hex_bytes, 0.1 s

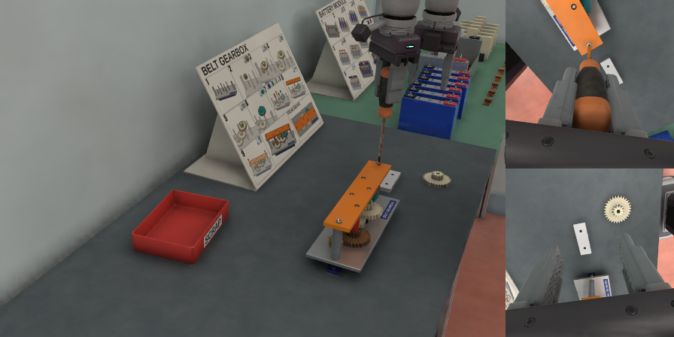R 398 460 1290, -1 100 1, 89 1 -45, 60. L 271 428 1119, 0 100 0, -37 0 93, 30. Base. Camera 1541, 1 47 88, 100 -2 0

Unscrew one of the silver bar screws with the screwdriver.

8008008008008008005B58057FE8007FD7FB53DC78800800800
